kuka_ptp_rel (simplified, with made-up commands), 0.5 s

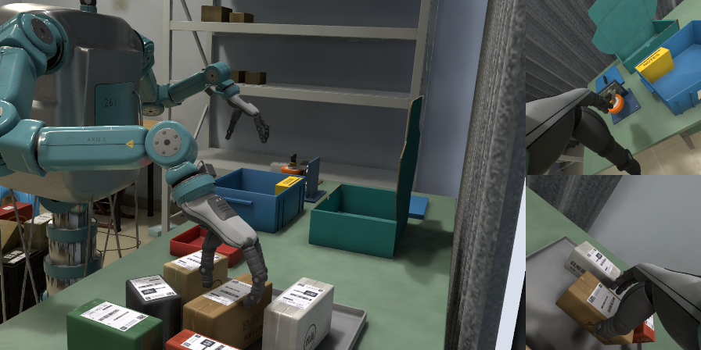R joints 38 55 -28 83 39 -64 36, 558 -485 897, 0 -1 -100, 93 -38 0, 67, tips 15 6 125, 21 87 126, 4 87 125. L joints -20 52 35 134 55 -79 17, 360 415 972, 0 0 -100, -100 0 0, 96, tips 15 12 123, 21 -106 124, 4 -106 125. Torso joints 328. Base. Camera 728 -1153 1229, -19 96 -23, 98 20 5

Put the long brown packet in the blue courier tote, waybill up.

R: PTP_REL {A1 -0.53, A2 -0.50, A3 -0.17, A4 -0.76, A5 -0.52, A6 1.04, A7 0.04}
R: GRIP(57.5)
R: SET_thumb({thumb_x 0.2, thumb_y 5.9, thumb_z -0.5})
R: SET_index({index_x -0.1, index_y -5.5, index_z 0.0})
R: SET_middle({middle_x 0.0, middle_y -5.1, middle_z 0.0})
